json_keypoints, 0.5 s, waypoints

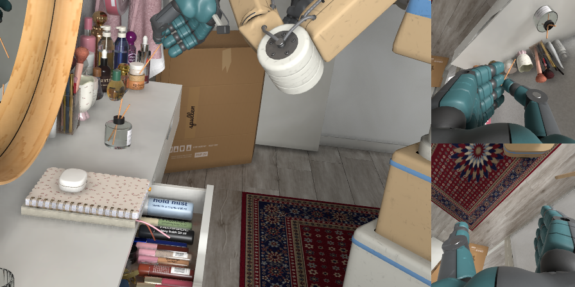R 661 -241 93, 0 0 -100, 0 100 0, 156, tips 0 -96 181, 43 93 184, 14 93 184, -14 93 184, -43 93 184. L 552 419 230, 60 15 -79, -12 99 10, 0, tips 0 12 180, 43 -8 183, 14 -8 183, -14 -8 183, -43 -8 183. Camera -623 1373 605, 66 -65 -39, -67 -74 11
{"right": {"points": [661.9, -241.0, 213.0, 661.5, -329.5, 93.2, 661.5, -153.1, 92.8], "thumb": [0.0, -95.8, 180.6], "index": [42.7, 92.9, 183.7], "middle": [14.2, 92.9, 183.7], "ring": [-14.2, 92.9, 183.7], "little": [-42.7, 92.9, 183.7]}, "left": {"points": [480.1, 400.6, 324.0, 550.6, 428.7, 230.6, 553.1, 408.9, 228.7], "thumb": [0.0, 11.9, 179.5], "index": [42.7, -8.4, 183.0], "middle": [14.2, -8.4, 183.0], "ring": [-14.2, -8.4, 183.0], "little": [-42.7, -8.4, 183.0]}}

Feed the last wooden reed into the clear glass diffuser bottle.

{"right": {"points": [660.8, -241.3, 213.6, 660.7, -329.7, 93.7, 660.7, -153.3, 93.5]}, "left": {"points": [462.2, 515.7, 338.6, 511.7, 526.9, 229.4, 516.7, 507.6, 231.5], "thumb": [0.0, 9.6, 178.5], "index": [42.7, -7.4, 182.6], "middle": [14.2, -6.4, 182.6], "ring": [-14.2, -7.4, 182.6], "little": [-42.7, -7.4, 182.6]}}
